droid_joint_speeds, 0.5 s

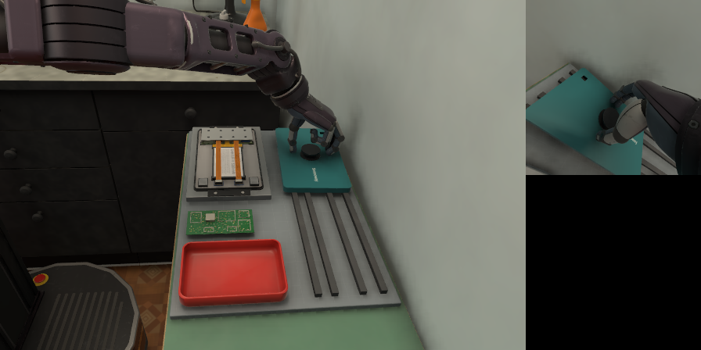R joints 95 13 -118 57 76 -48 60, 685 -62 921, 0 -2 -100, 100 -4 0, 54, tips 13 6 104, 20 73 105, 5 72 105, -9 34 53, -18 34 48. Torso joints 653. Base. Camera 520 -646 1317, 10 78 -61, 99 -9 5

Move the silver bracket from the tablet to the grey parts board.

[0.07, 0.03, 0.04, 0.06, 0.04, -0.05, -0.06, 0.34, 0.000, 0.000, 0.000, 0.000, 0.000, 0.000, 0.000, 0.000, 0.000, 0.000, -0.002, 0.003, 0.002, 0.000, 0.002, 0.000, 0.000, 0.000, 0.000]
